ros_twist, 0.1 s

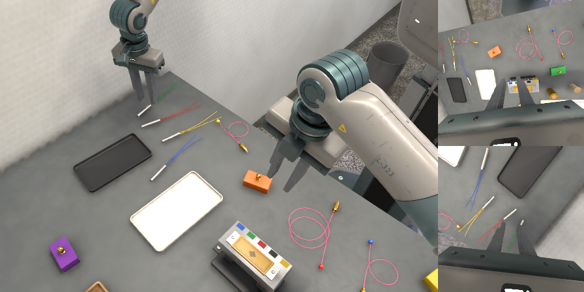R 671 -426 93, -1 1 -100, 69 -73 -1, 31. L 552 70 243, 5 -13 -99, -33 93 -14, 30. Base. Camera 830 351 797, -29 -57 -77, -89 45 0

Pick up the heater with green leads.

right_twist: {linear: {x: 0.052, y: -0.060, z: -0.071}, angular: {x: -0.03, y: 0.02, z: -0.52}}
right_gripper: {position: 0.031}
left_twist: {linear: {x: 0.000, y: 0.000, z: 0.000}, angular: {x: 0.00, y: 0.00, z: 0.00}}
left_gripper: {position: 0.030}
cmd_vel: {linear: {x: 0.000, y: 0.000}, angular: {z: 0.00}}
